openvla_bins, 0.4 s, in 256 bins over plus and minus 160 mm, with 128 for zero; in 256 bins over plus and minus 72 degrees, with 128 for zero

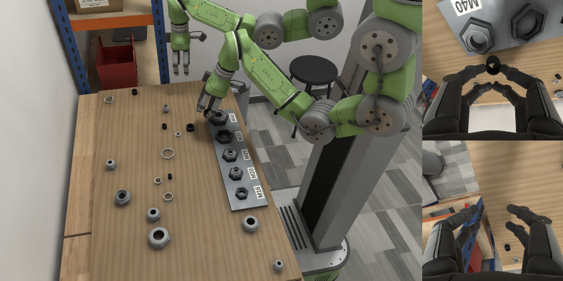R -107 -273 1277, -1 69 72, 0 72 -69, 49, tips 19 -32 147, 18 33 147, -18 33 147, -18 -33 146. L -21 -104 1118, -37 62 69, -8 72 -69, 22, tips 18 20 146, 18 -18 146, -18 -7 143, -18 8 143. Base. Camera 832, 1 -69 -72

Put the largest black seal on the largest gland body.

128 128 128 128 128 128 101 128 128 128 128 128 128 128 128 128 128 128 128 149 118 143 127 126 126 15 128 128 128 128 128 128 128 128 128 128 128 128 128 128 128
